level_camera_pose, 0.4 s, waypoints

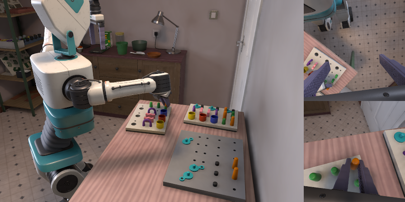R 89 700 1351, 33 82 47, 82 0 -58, 19. L -304 341 1386, 0 100 0, -56 0 83, 128. Camera 1555, 0 45 89, 100 0 0
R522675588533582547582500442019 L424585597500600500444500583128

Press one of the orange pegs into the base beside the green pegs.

R522677588533582547582500442000
